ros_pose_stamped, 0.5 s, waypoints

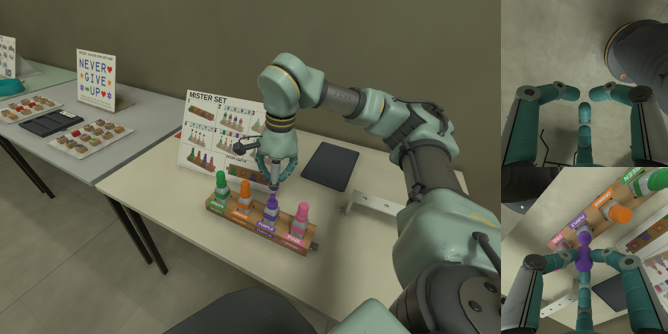R 408 -303 204, 1 0 -100, 77 -64 1, 21, tips 0 -19 146, 15 9 146, -16 10 146. L 398 287 206, 0 0 -100, -19 -98 0, 15, tips 0 16 132, 14 -8 132, -14 -8 132. Base. Camera 98 -44 575, 66 -40 -64, -52 -86 0
right_pose: {position: {x: 0.4078, y: -0.3027, z: 0.2039}, orientation: {x: 0.905, y: 0.426, z: 0.002, w: 0.003}}
right_gripper: {position: 0.0210}
right_thumb: {thumb_x: 0.0000, thumb_y: -0.0191, thumb_z: 0.1458}
right_index: {index_x: 0.0150, index_y: 0.0091, index_z: 0.1455}
right_middle: {middle_x: -0.0161, middle_y: 0.0097, middle_z: 0.1458}
left_pose: {position: {x: 0.3977, y: 0.2870, z: 0.2061}, orientation: {x: -0.996, y: 0.094, z: 0.000, w: 0.002}}
left_gripper: {position: 0.0152}
left_thumb: {thumb_x: 0.0000, thumb_y: 0.0155, thumb_z: 0.1322}
left_index: {index_x: 0.0138, index_y: -0.0075, index_z: 0.1325}
left_middle: {middle_x: -0.0136, middle_y: -0.0075, middle_z: 0.1324}
base: {forward: 0.0000, left: 0.0000, turn_left: 0.000}

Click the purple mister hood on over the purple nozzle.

right_pose: {position: {x: 0.4082, y: -0.3039, z: 0.1773}, orientation: {x: 0.901, y: 0.433, z: 0.000, w: 0.002}}
right_gripper: {position: 0.0064}
right_thumb: {thumb_x: 0.0000, thumb_y: -0.0095, thumb_z: 0.1414}
right_index: {index_x: 0.0014, index_y: 0.0026, index_z: 0.1385}
right_middle: {middle_x: -0.0034, middle_y: 0.0021, middle_z: 0.1391}
left_pose: {position: {x: 0.3977, y: 0.2868, z: 0.2061}, orientation: {x: -0.996, y: 0.094, z: 0.001, w: 0.002}}
left_gripper: {position: 0.0157}
left_thumb: {thumb_x: 0.0000, thumb_y: 0.0153, thumb_z: 0.1323}
left_index: {index_x: 0.0137, index_y: -0.0074, index_z: 0.1326}
left_middle: {middle_x: -0.0138, middle_y: -0.0077, middle_z: 0.1326}
base: {forward: 0.0002, left: -0.0001, turn_left: 0.000}
